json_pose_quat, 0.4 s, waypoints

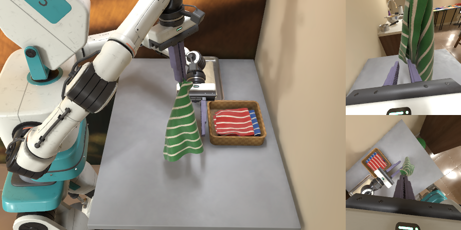R 458 -74 372, 13 -6 -99, -81 -58 -8, 3. L 513 -88 153, -9 -89 -45, -99 10 0, 30. Base. Camera 357 -829 938, 8 72 -68, 99 -10 0
{"right": {"position": [0.458, -0.074, 0.372], "rotation": [0.005, -0.887, 0.457, -0.073], "gripper": 0.003}, "left": {"position": [0.513, -0.088, 0.153], "rotation": [0.390, 0.571, -0.632, 0.349], "gripper": 0.030}, "base": [0.000, 0.000, 0.000]}

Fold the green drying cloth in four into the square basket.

{"right": {"position": [0.457, -0.074, 0.371], "rotation": [0.004, -0.889, 0.453, -0.069], "gripper": 0.002}, "left": {"position": [0.510, -0.104, 0.145], "rotation": [0.387, 0.573, -0.634, 0.347]}}
